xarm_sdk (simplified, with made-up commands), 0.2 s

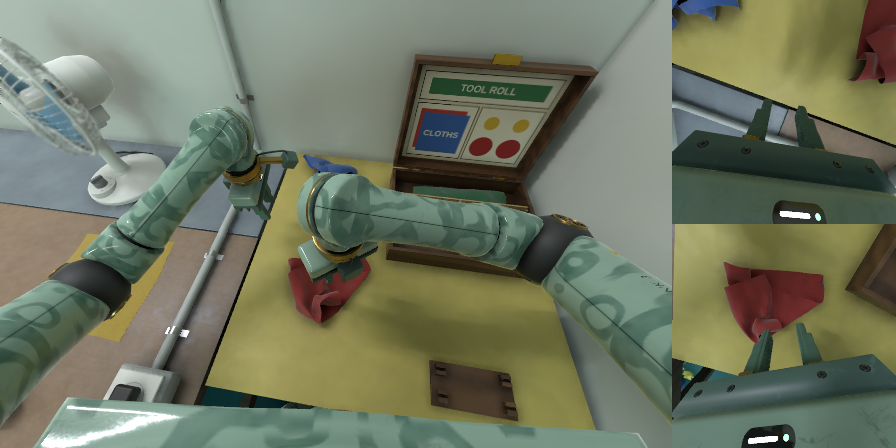R 362 9 890, 11 -1 -99, 51 -86 6, 34. L 517 176 873, 15 -7 -99, -99 1 -15, 34. Base. Head 3 54. Camera 153 4 1329, 58 3 -81, 5 -100 0
right.set_servo_cartesian([362.2, 8.6, 889.8, 176.4, -5.0, 30.8])
right.set_gripper_position(261)
left.set_servo_cartesian([517.5, 176.5, 873.4, -171.3, -4.1, -91.0])
left.set_gripper_position(261)
base.move(0.0, 0.0, 0.0)
head.move(2.9, 54.4)

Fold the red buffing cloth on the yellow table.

right.set_servo_cartesian([382.4, -14.5, 894.5, 174.2, -5.5, 39.7])
left.set_servo_cartesian([517.7, 176.6, 873.6, -171.4, -4.1, -90.9])
base.move(0.1, 0.0, 0.0)
head.move(3.1, 54.4)
